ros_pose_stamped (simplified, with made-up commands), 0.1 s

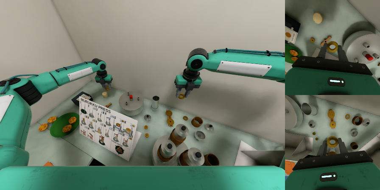R 499 -221 326, -1 0 -100, -2 -100 0, 38. L 706 286 187, 0 0 -100, -3 -100 0, 36. Base. Head 0 47. Camera 136 0 719, 68 0 -73, 0 -100 0
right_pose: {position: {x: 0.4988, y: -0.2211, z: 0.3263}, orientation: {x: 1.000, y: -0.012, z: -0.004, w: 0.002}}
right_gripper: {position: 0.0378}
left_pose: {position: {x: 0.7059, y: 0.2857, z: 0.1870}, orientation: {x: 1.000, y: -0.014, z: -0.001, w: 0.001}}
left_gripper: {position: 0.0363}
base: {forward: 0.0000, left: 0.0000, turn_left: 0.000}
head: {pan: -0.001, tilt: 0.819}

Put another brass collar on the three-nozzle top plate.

right_pose: {position: {x: 0.4988, y: -0.2213, z: 0.3266}, orientation: {x: 1.000, y: -0.012, z: -0.004, w: 0.001}}
right_gripper: {position: 0.0280}
left_pose: {position: {x: 0.7054, y: 0.2341, z: 0.1795}, orientation: {x: 1.000, y: -0.011, z: -0.001, w: 0.002}}
left_gripper: {position: 0.0263}
